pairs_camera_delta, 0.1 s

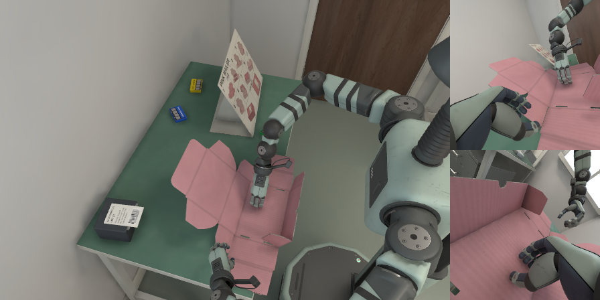R 131 182 1205, 2 62 79, -29 76 -58, 26, tips 13 20 104, 18 59 105, 4 58 105, -10 59 103. L 12 321 1012, 31 14 94, 49 83 -28, 26, tips 13 -20 104, 18 -59 106, 3 -59 105, -11 -59 102. Base. Camera 1830, 0 -65 -76

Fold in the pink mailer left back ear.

R: position x=+2 y=+3 z=+12 rotation rx=+1.3 ry=+0.3 rz=-0.1 grip=+1 thumb thumb_x=+0 thumb_y=+0 thumb_z=+0 index index_x=+0 index_y=+1 index_z=+0 middle middle_x=+0 middle_y=+0 middle_z=+0 ring ring_x=+0 ring_y=+0 ring_z=+0 | L: position x=-28 y=+12 z=+16 rotation rx=+0.3 ry=-0.9 rz=-5.0 grip=+1 index index_x=+0 index_y=+0 index_z=+0 middle middle_x=+0 middle_y=-1 middle_z=+0 ring ring_x=+1 ring_y=-1 ring_z=+1 | base forward=+0 left=+0 turn_left=+0.0
